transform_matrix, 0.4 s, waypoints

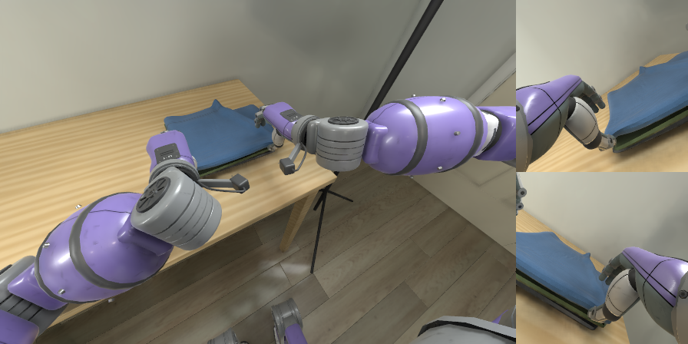R 512 -180 79, 51 7 -86, 85 11 51, 53, tips 15 13 125, 21 80 125, 4 80 125, -12 81 122. L 490 30 88, 52 8 -85, -85 -10 -52, 52, tips 15 -13 125, 21 -80 126, 4 -80 126, -12 -81 122. Base. Head -22 52. Camera 188 -28 377, 57 -23 -79, -37 -93 0
right matrix: -0.134 0.852 0.505 0.512 0.991 0.114 0.072 -0.180 0.004 0.510 -0.860 0.079; gripper: 0.053; thumb: 0.015 0.013 0.125; index: 0.021 0.080 0.125; middle: 0.004 0.080 0.125; ring: -0.012 0.081 0.122
left matrix: 0.121 -0.846 0.519 0.490 -0.993 -0.095 0.076 0.030 -0.015 -0.524 -0.851 0.088; gripper: 0.052; thumb: 0.015 -0.013 0.125; index: 0.021 -0.080 0.126; middle: 0.004 -0.080 0.126; ring: -0.012 -0.081 0.122
base: 0.000 0.000 0.000
head: -0.384 0.907

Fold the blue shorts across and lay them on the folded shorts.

right matrix: -0.135 0.852 0.506 0.512 0.991 0.114 0.071 -0.180 0.003 0.511 -0.860 0.079; middle: 0.004 0.081 0.125
left matrix: 0.010 -0.872 0.490 0.521 -0.996 0.036 0.085 0.073 -0.092 -0.489 -0.868 0.164; gripper: 0.053; index: 0.021 -0.081 0.126
